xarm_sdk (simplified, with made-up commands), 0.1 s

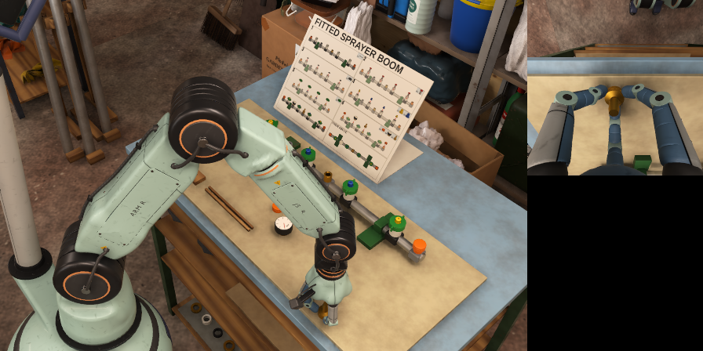R 334 -261 28, 0 0 -100, 50 86 0, 24, tips 0 -21 146, 17 10 146, -18 10 146. Base. Camera -195 -682 1104, 46 54 -71, 76 -65 0
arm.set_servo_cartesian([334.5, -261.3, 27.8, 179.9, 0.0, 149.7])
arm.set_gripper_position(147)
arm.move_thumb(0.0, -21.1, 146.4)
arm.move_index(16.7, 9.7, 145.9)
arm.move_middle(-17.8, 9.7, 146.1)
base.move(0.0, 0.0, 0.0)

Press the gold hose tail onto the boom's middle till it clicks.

arm.set_servo_cartesian([337.0, -258.3, 39.8, 179.9, 0.0, 149.7])
arm.set_gripper_position(52)
arm.move_thumb(0.0, -9.8, 141.7)
arm.move_index(4.3, 3.1, 139.7)
arm.move_middle(-3.4, 2.2, 139.7)
